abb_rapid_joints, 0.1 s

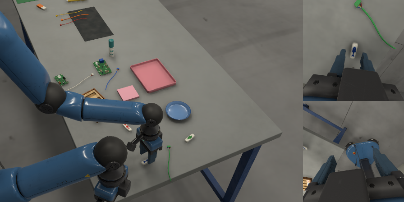R joints -34 33 79 0 -112 34, 526 82 220, 0 0 -100, 0 -100 0, 94. L joints 21 18 71 0 -88 36, 514 380 42, 0 0 -100, 84 -55 0, 40. Torso joints 830. Base. Camera 748 -321 1091, -22 66 -72, 92 38 6
T_ROB_R: MoveAbsJ [-33.7,32.8,79.1,0.0,-111.9,33.7], vmax, fine, tool0;
T_ROB_R: g_MoveTo 94.0;
T_ROB_L: MoveAbsJ [20.7,18.0,70.6,0.0,-88.5,36.2], vmax, fine, tool0;
T_ROB_L: g_MoveTo 39.6;
Set_torso [830.4];
Set_base [0.0,0.0,0.0];

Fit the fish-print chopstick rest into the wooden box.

T_ROB_L: MoveAbsJ [20.7,18.2,68.9,0.0,-87.0,36.1], vmax, fine, tool0;
Set_base [-0.1,0.1,0.0];
